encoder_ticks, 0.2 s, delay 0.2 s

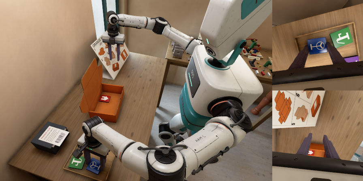R joints 104 33 -92 60 -82 101 -62, 582 -276 1001, 0 0 -100, -100 1 0, 40. L joints 104 41 -124 82 -87 73 -64, 541 339 819, 4 21 -98, 97 -24 -1, 64. Torso joints 310. Base. Camera 365 549 1547, 5 -71 -71, -99 -12 6
3234,2427,1003,2733,1111,3198,1343,40,3230,2515,640,2986,1057,2876,1315,64,310,0,0,2048

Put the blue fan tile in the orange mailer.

3234,2427,1003,2734,1111,3198,1343,40,3269,2528,656,3002,1074,2914,1294,56,309,0,0,2048
